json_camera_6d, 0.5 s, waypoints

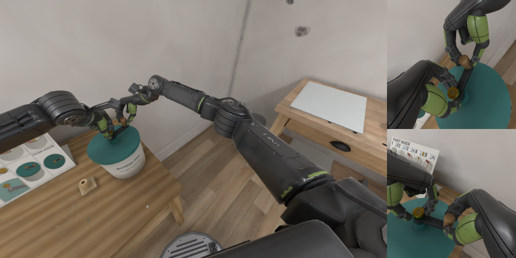R -293 -34 577, -37 87 32, -86 -45 23, 14, tips 14 33 124, 24 63 125, 5 61 125, -10 43 56, -22 41 51. L -330 14 531, 0 70 71, 37 66 -65, 25, tips 15 -27 124, 24 -66 125, 6 -68 125, -10 -40 66, -21 -39 60. Base. Camera 621, 0 -70 -72
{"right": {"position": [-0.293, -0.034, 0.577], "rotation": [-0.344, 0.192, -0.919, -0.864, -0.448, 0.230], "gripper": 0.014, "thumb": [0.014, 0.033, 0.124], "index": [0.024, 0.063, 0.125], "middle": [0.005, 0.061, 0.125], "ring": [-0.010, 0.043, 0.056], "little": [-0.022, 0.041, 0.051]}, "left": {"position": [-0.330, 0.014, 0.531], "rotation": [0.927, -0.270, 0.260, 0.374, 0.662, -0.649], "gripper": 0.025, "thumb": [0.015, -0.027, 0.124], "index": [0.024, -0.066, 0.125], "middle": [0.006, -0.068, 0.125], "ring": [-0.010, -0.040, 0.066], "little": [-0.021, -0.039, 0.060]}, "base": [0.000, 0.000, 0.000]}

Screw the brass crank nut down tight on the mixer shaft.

{"right": {"position": [-0.293, -0.035, 0.576], "rotation": [-0.344, 0.192, -0.919, -0.864, -0.448, 0.230], "gripper": 0.000, "thumb": [0.017, 0.060, 0.112], "index": [0.020, 0.047, 0.119], "middle": [0.005, 0.049, 0.120], "ring": [-0.011, 0.043, 0.055], "little": [-0.021, 0.041, 0.052]}, "left": {"position": [-0.332, 0.015, 0.530], "rotation": [0.988, 0.111, -0.111, -0.157, 0.707, -0.689], "gripper": 0.006, "thumb": [0.016, -0.037, 0.121], "index": [0.023, -0.061, 0.124], "middle": [0.006, -0.063, 0.123], "ring": [-0.010, -0.040, 0.063], "little": [-0.020, -0.039, 0.057]}, "base": [0.000, 0.000, 0.000]}
